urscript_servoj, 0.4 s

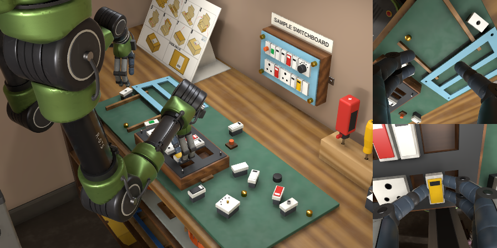R joints -28 4 98 33 -82 120, 442 35 78, 1 -4 -100, -1 -100 4, 17, tips 0 -16 144, 12 18 146, -12 18 146. L joints 19 -1 119 -15 -81 -158, 464 385 165, 0 -1 -100, 73 69 -1, 56, tips 0 37 146, 12 -36 147, -12 -36 147. Torso joints 739. Base. Camera -122 -948 1006, 41 69 -59, 84 -55 -6
servoj([-0.4943, 0.0708, 1.7110, 0.5679, -1.4382, 2.0952]) # right
rq_move(221) # right
set_thumb([0.000, -0.016, 0.144]) # right
set_index([0.012, 0.018, 0.146]) # right
set_middle([-0.012, 0.018, 0.146]) # right
servoj([0.3380, -0.0206, 2.0703, -0.2643, -1.4057, -2.7652]) # left
rq_move(142) # left
set_thumb([0.000, 0.037, 0.146]) # left
set_index([0.012, -0.036, 0.147]) # left
set_middle([-0.012, -0.036, 0.147]) # left
set_torso([0.739])
set_base([0.000, 0.000, 0.0000])

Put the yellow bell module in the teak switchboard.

servoj([-0.4933, 0.0713, 1.7250, 0.5673, -1.4511, 2.1028]) # right
rq_move(201) # right
set_thumb([0.000, -0.022, 0.144]) # right
set_index([0.012, 0.023, 0.147]) # right
set_middle([-0.012, 0.024, 0.146]) # right
set_base([0.000, 0.000, 0.0001])
